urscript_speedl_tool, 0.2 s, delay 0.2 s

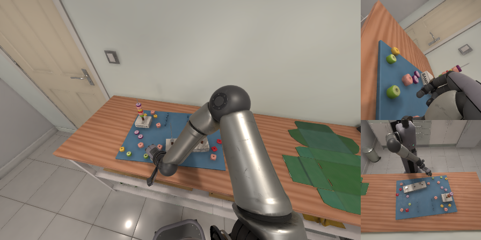R -142 558 297, -14 94 31, -66 -33 68, 22, tips 13 15 104, 13 63 105, 5 37 62, -8 34 56. Base. Camera 635, 0 72 70, 100 0 0

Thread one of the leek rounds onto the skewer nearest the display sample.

speedl(in_tool([0.066, 0.071, 0.027, 0.12, 0.38, 0.59]), a=5)
rq_move(184)
set_thumb([0.000, 0.000, 0.000])
set_index([0.000, 0.000, 0.000])
set_middle([0.000, 0.000, 0.000])
set_ring([0.000, 0.000, 0.000])
set_base([0.000, 0.000, 0.00])
